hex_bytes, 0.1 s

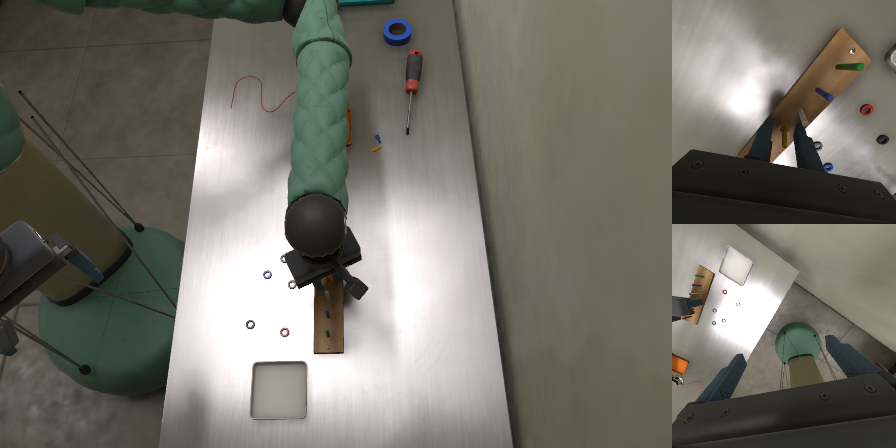R -373 583 192, 0 100 0, -70 0 -71, 110. L -77 881 331, 0 100 0, -91 0 -43, 29. Camera 905, -6 89 44, 100 7 0

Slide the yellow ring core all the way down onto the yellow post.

8008008008008008000007FA80A7D7800800800BD2
